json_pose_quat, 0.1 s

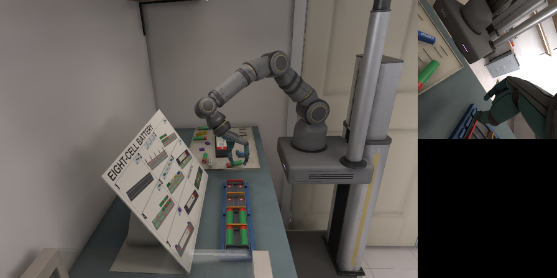R 362 262 941, 0 24 -97, -100 0 0, 16, tips 13 19 105, 13 59 105, 5 36 62. Base. Camera 373 1068 1389, 10 -91 -41, -100 -8 -6
{"arm": {"position": [0.362, 0.262, 0.941], "rotation": [0.087, -0.701, 0.703, 0.085], "gripper": 0.016, "thumb": [0.013, 0.019, 0.105], "index": [0.013, 0.059, 0.105], "middle": [0.005, 0.036, 0.062]}, "base": [0.000, 0.000, 0.000]}

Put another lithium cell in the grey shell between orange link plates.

{"arm": {"position": [0.365, 0.246, 0.943], "rotation": [0.073, -0.658, 0.747, 0.062], "gripper": 0.017}}
